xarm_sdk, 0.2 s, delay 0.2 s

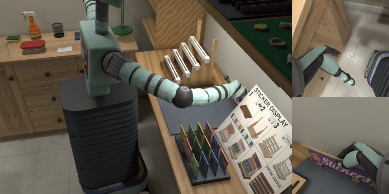R 654 -320 938, 8 61 -79, 99 -13 1, 0, tips 13 33 105, 18 45 105, 4 45 105. L 68 430 752, -24 -52 -82, -34 -74 57, 81, tips 13 10 103, 18 -89 104, 3 -90 105. Base. Camera -162 -1284 1844, 24 75 -62, 95 -32 -1
right.set_servo_cartesian([653.9, -319.8, 937.5, 179.6, -37.8, 83.0])
right.set_gripper_position(1)
right.move_thumb(12.7, 32.7, 104.8)
right.move_index(17.5, 45.4, 105.2)
right.move_middle(4.0, 45.3, 105.1)
left.set_servo_cartesian([67.7, 430.1, 751.6, 144.9, 0.0, -24.9])
left.set_gripper_position(850)
left.move_thumb(12.7, 10.3, 103.3)
left.move_index(17.8, -89.0, 104.3)
left.move_middle(3.4, -89.5, 105.2)
base.move(0.0, 0.0, 0.0)

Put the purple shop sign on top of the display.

right.set_servo_cartesian([654.1, -317.5, 964.8, 179.7, -37.7, 83.0])
right.set_gripper_position(0)
right.move_thumb(12.4, 39.9, 102.6)
right.move_index(17.2, 41.4, 103.8)
right.move_middle(3.1, 41.5, 103.4)
left.set_servo_cartesian([67.8, 430.0, 751.7, 145.0, 0.0, -24.9])
base.move(0.1, 0.1, 0.0)
